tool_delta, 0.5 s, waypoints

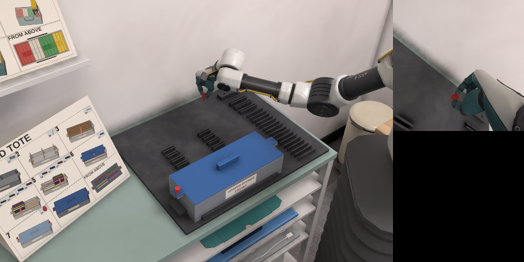R 20 987 1304, -4 100 5, -63 -6 77, 3, tips 15 35 124, 16 61 125, 7 45 63, -10 43 56, -22 42 51. Base. Camera 1106, -1 67 75, 100 1 0

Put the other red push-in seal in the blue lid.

R486482465500499509497t502516494i502485495m500500500r500500500l500500500 B500500500
